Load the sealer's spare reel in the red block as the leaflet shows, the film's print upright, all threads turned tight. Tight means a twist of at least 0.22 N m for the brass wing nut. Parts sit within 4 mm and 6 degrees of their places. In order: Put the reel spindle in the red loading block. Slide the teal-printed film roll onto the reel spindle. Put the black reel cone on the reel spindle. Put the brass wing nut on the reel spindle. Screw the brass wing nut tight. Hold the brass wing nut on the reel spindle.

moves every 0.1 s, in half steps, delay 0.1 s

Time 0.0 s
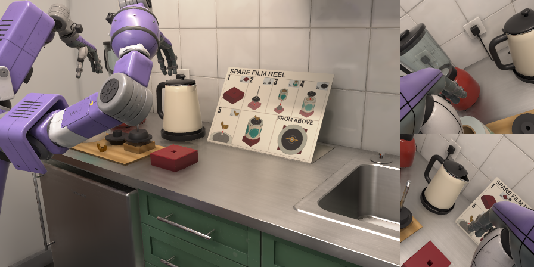C517 R466542549500600500541500591096t515488623i521606624m504606625r487607622e457543472 L397548620500600500459500409096t515512623i521394624m504394625r487393622e318530611

hold
B500499499
B499495497
B499490495
B498485492
B497481489
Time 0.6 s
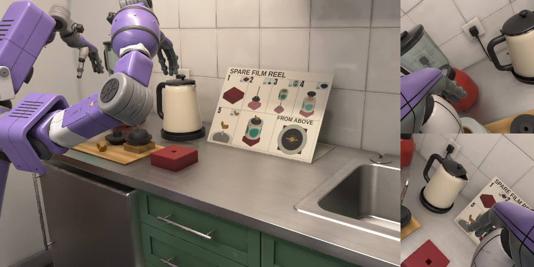C517 R468541547500600500542500591096t515488623i521606624m504606625r487607622e459543470 L399548619500600500458500409096t515512623i521394624m504394625r487393622e320530610

B496476486
B495473484
B495469482
B495466480
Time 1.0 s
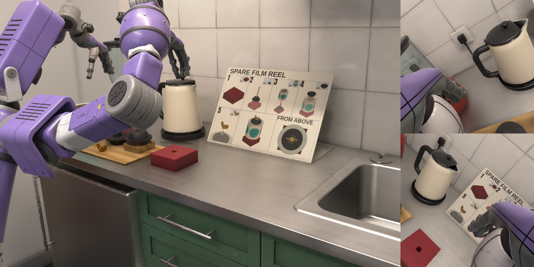C517 R477541537500600500545500589096t515488623i521606624m504606625r487607622e465543460 L411548612500600500455500411096t515512623i521394624m504394625r487393622e332530605

B494463479
B494463478
B493461477
B493460477
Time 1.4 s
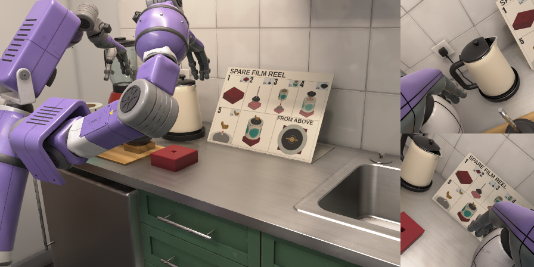C517 R491542521500600500550500587096t515488623i521606624m504606625r487607622e474543445 L429548599500600500450500414096t515512623i521394624m504394625r487393622e350530598

B493460477
B494461478
B494463479
B494465480
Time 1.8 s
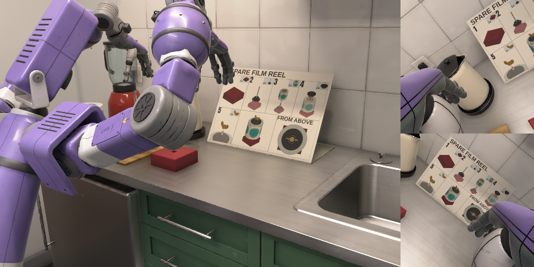C517 R505542501500600500556500583096t515488623i521606624m504606625r487607622e483544427 L449548584500600500444500417096t515512623i521394624m504394625r487393622e369530588

B495467480
B495470482
B496474484
B496477487
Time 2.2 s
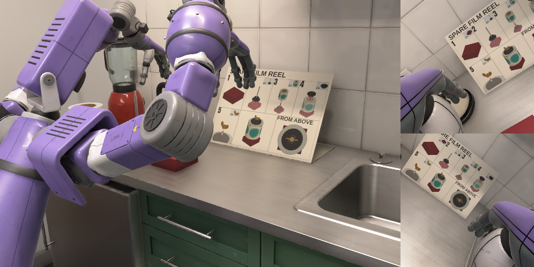C517 R516542485500600500560500580096t515488623i521606624m504606625r487607622e490544412 L464548570500600500440500420096t515512623i521394624m504394625r487393622e385530578

B497482490
B498487493
B499492495
hold
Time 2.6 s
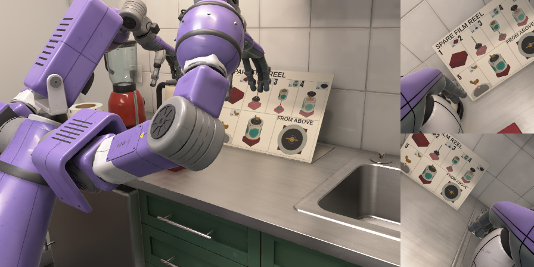C517 R522542475500600500563500578096t515488623i521606624m504606625r487607622e494544403 L473548562500600500437500422096t515512623i521394624m504394625r487393622e394530572

hold
hold
E508500
E532500
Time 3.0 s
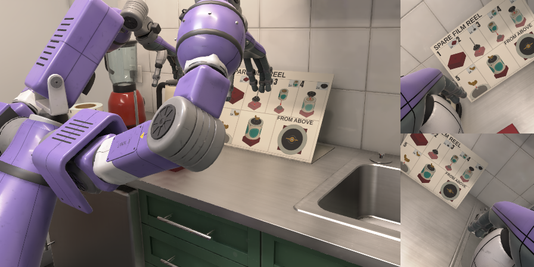C517 R522541474500600500563500578096t515488623i521606624m504606625r487607622e494543402 L473548561500600500437500422096t515512623i521394624m504394625r487393622e395530572

E566500
E599500
E618500
E620500
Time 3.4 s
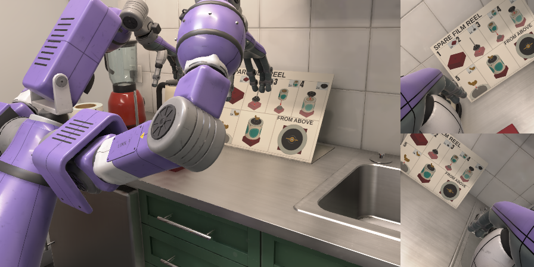C517 R522541474500600500563500578096t515488623i521606624m504606625r487607622e494543402 L473548561500600500437500422096t515512623i521394624m504394625r487393622e395530572

E601500
E566500
hold
hold
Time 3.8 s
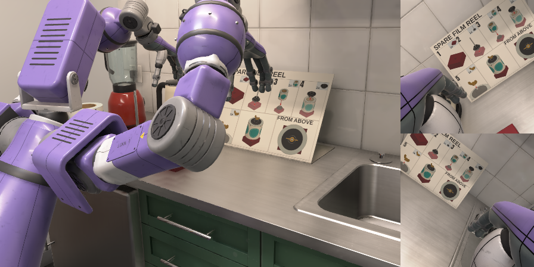C517 R522541474500600500563500578096t515488623i521606624m504606625r487607622e494543402 L473548561500600500437500422096t515512623i521394624m504394625r487393622e395530572

hold
hold
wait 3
Lr500501500
Li501500500m501500500r500518501
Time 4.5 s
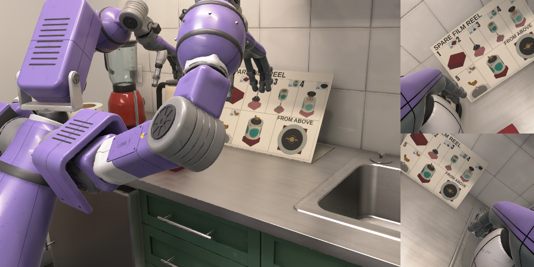C517 R522541474500600500563500578096t515488623i521606624m504606625r487607622e494543402 L474548561500600500437500422096t515512623i521394624m504394625r487393622e395530572

Li502500500r501548490
Lm502500500r502563461
Li502500500r502546449
Lr502520455
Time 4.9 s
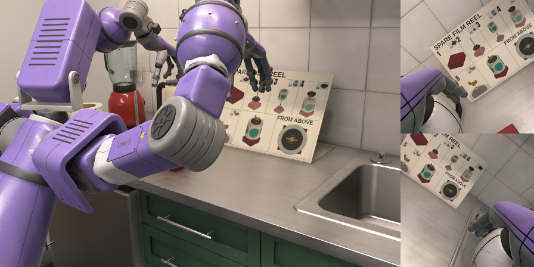C517 R522541474500600500563500578096t515488623i521606624m504606625r487607622e494543402 L474548561500600500437500422096t515512623i523394624m505394625r489452600e395530572

hold
Lr500500492
L499500502t500498501i500505501m500502500r500500498
L487504514500502500500t500493501i500511501m500508500
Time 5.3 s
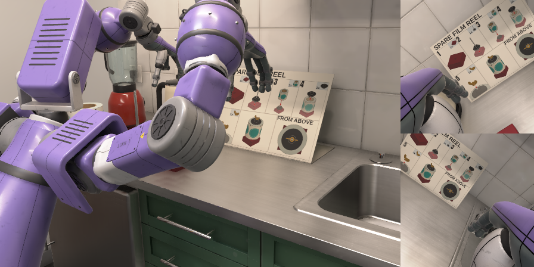C517 R522541474500600500563500578096t515488623i521606624m504606625r487607622e494543402 L474548561500600500437500422096t515512623i524395624m506394625r490460566e395530572

L472508533500504500500t500489501i500514501m500512500
L455512554500506500500t500488501i500512500m500512500
L441514571500506500500t500487500i500511500m500512500
L433518579500508500500t500488500i500511500m500512500
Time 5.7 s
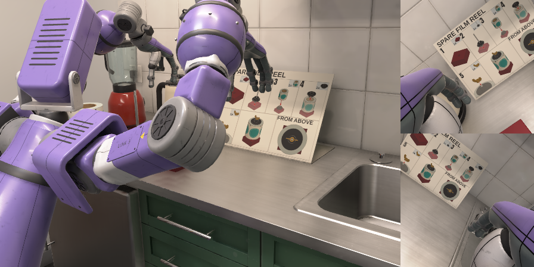C517 R522542474500600500563500578096t515488623i521606624m504606625r487607622e494544402 L467550569500600500435500424077t515500624i524410626m506406625r490460566e389532576

L432518582500508500500t500488500i500511500m500512500
L432518582500508500500t500488500i500511500m500512500
L434518581500508500500t500489500i500512500m500512500
L433520579500508500500t500490500i500512500m500512500
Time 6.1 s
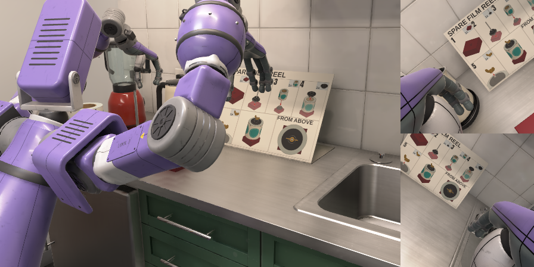C517 R522541474500600500563500578096t515488623i521606624m504606625r487607622e494544402 L453554586500600500430501428048t515486625i524424626m506421625r490460566e373540584

L438518576500508500500t500491500i500506500m500512500
L449514560501506502500t500490500i500506500m500505500
L464508543501504502500t500497500i500503500m500505500
L480504524t500496500
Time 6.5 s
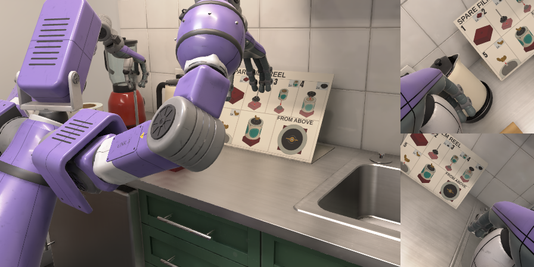C517 R522541474500600500563500578096t515488623i521606624m504606625r487607622e494544402 L441557600500600500427500432026t515474625i524434626m506433625r490460566e360548587

Lt500498499i500502499m500503499
L500502500500500500500t500492498i499504499m500504499r500500498
Lt500499500i500500499m500501500r500499500
L500502500t500496500i500501500m500502500r500500499
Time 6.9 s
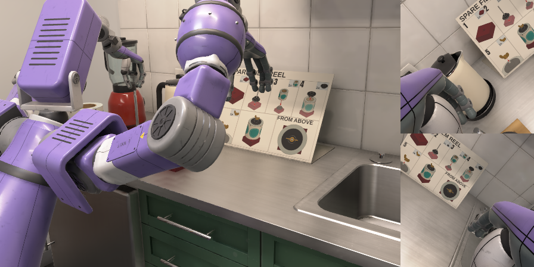C517 R522541474500600500563500578096t515488623i521606624m504606625r487607622e494543402 L440558602500600500426500432017t515470623i523438625m506437625r490460565e358549587

L500520500t500502501i500498501m500498501r500500501e487504499
L499542498498500501500
L499558498
L498564501i500499500
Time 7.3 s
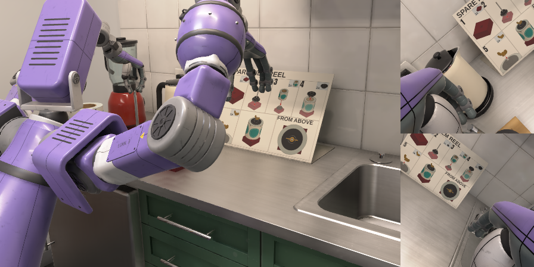C517 R522541474500600500563500578096t515488623i521606624m504606625r487607622e494543402 L440563601500600500426500432019t515470624i523436626m506436626r490460566e356550587

L500560500
L500550500
L500532500
hold
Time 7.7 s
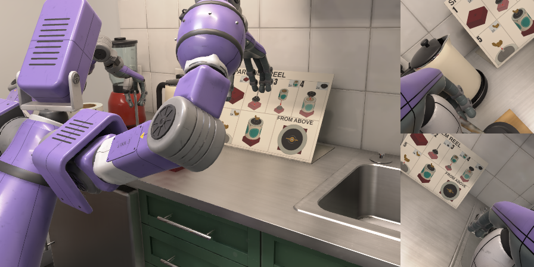C517 R522541474500600500563500578096t515488623i521606624m504606625r487607622e494543402 L440574601500600500426499432020t515471624i523435626m506435626r490460566e353556588

L500502500
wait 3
Lt500495500i500506500m500506500
hold
Li500506500m500506500
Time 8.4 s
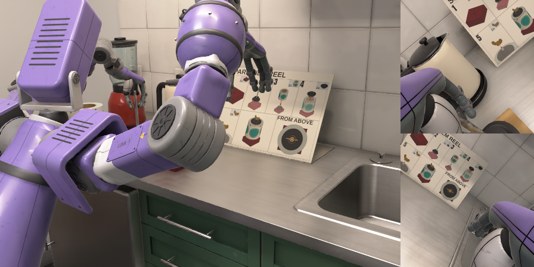C517 R522541474500600500563500578096t515488623i521606624m504606625r487607622e494543402 L440575601500600500426499432016t515469624i523438626m506438626r490460566e352557588

Lt500496500i500506500m500506500
Lt500496500i500506500m500506500
Lt500496500i500506499m500506499
Lt500495500i500506499m500505499
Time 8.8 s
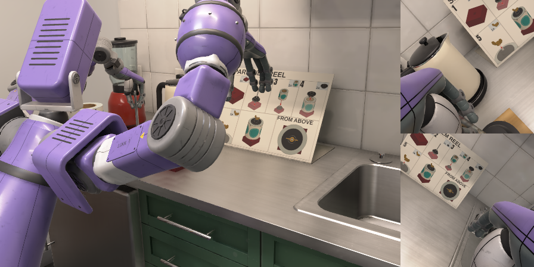C517 R522541474500600500563500578096t515488623i521606624m504606625r487607622e494543402 L440575601500600500426499432004t515464625i524445626m506445626r490460566e352557588

Lt500497499i500502499m500502499
Lt500492497i499503499m500503498r500500498
Lt501491496r500500497
Lt501490497i499505499m500505498
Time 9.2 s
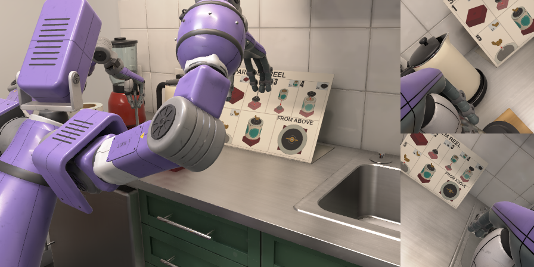C517 R522541474500600500563500578096t515488623i521606624m504606625r487607622e494543402 L440575601500600500426499432002t515463624i524447625m506446626r490460565e352557588

Lr500500497
Lt500492498r500500497
hold
Lr500500497
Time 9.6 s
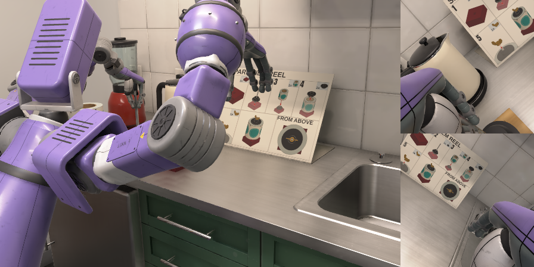C517 R522541474500600500563500578096t515488623i521606624m504606625r487607622e494543402 L440575601500600500426499432000t516463624i524447626m506447626r490460561e352557588

L500496500
L500488500
L500472500t500491497r500499498
L500452500
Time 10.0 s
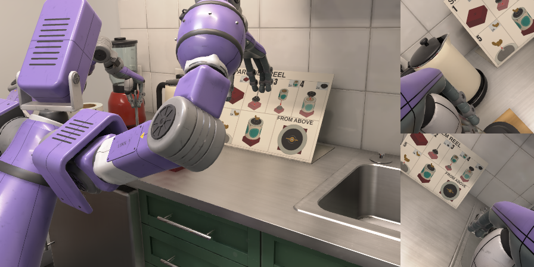C517 R522542474500600500563500578096t515488623i521606624m504606625r487607622e494543402 L440574601500600499426499432001t516463624i524447626m506447626r490460559e353557588

L499444498
L499454498r500499498
L500474500
L500488500
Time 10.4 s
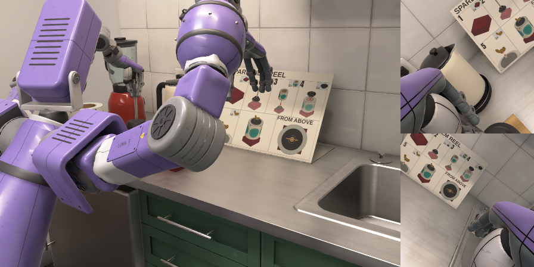C517 R522541474500600500563500578096t515488623i521606624m504606625r487607622e494543402 L440565601500600500426499432000t516462624i524447626m506447626r490458557e355553587

hold
hold
hold
hold
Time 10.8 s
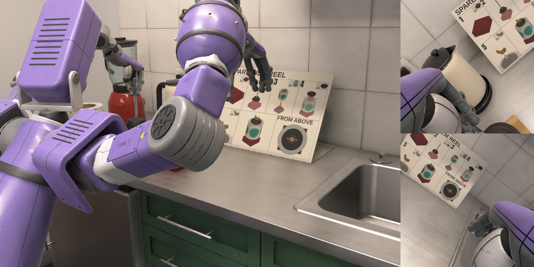C517 R522541474500600500563500578096t515488623i521606624m504606625r487607622e494543402 L440564601500600500426499432000t516462624i524447626m506447626r490458556e356552587

hold
L502498499
hold
hold
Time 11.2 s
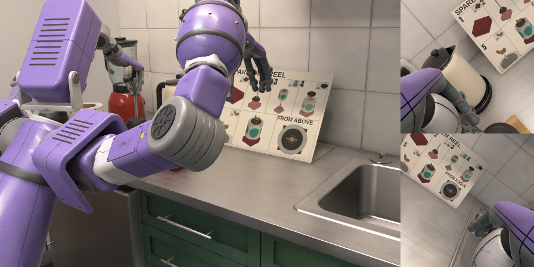C517 R522541474500600500563500578096t515488623i521606624m504606625r487607622e494543402 L440564601500600500426499432000t516462624i524447626m506447626r490458556e356552587

hold
L501500498
L505500495
L515500485
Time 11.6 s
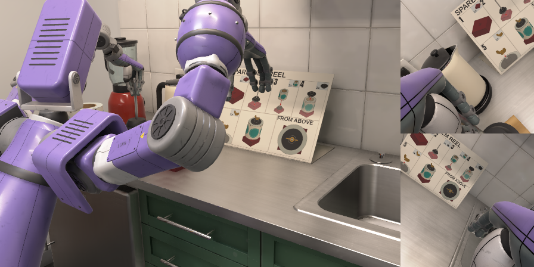C517 R522541474500600500563500578096t515488623i521606624m504606625r487607622e494543402 L440564601500600500426499432000t516462624i524447626m506447626r490458556e356552587

L526498476
L541498461
L552500450e543482498
L564502440e555476495
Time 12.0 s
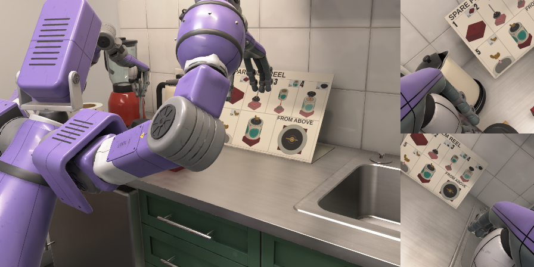C517 R522541474500600500563500578096t515488623i521606624m504606625r487607622e494543402 L446564595500600499426499432000t516462624i524447626m506447626r490458556e361551588

L574500431
L575500429
L573502429
L567502435
